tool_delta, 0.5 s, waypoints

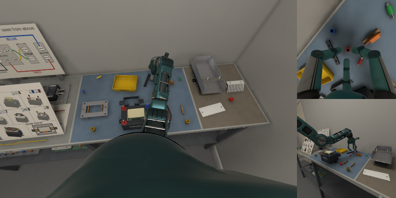R 53 673 574, 2 98 20, 40 18 -90, 32, tips 0 -25 152, 21 12 152, -21 12 152. Base. Camera 1598, 0 86 52, 100 0 0

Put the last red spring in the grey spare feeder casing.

R499502503480488500499i500500500m500499500 B500500500
